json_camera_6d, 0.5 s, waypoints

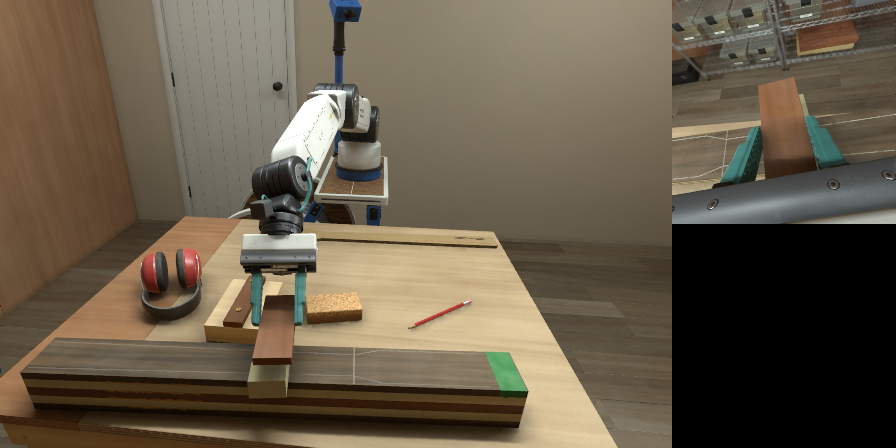R -84 133 581, 2 90 -43, -100 1 -3, 49. Camera 508, 1 -91 -41
{"arm": {"position": [-0.084, 0.133, 0.581], "rotation": [0.023, -0.434, -0.901, -1.000, 0.008, -0.029], "gripper": 0.049}}

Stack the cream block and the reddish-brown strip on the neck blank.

{"arm": {"position": [-0.094, 0.159, 0.593], "rotation": [0.023, -0.436, -0.899, -1.000, 0.005, -0.028], "gripper": 0.039}}
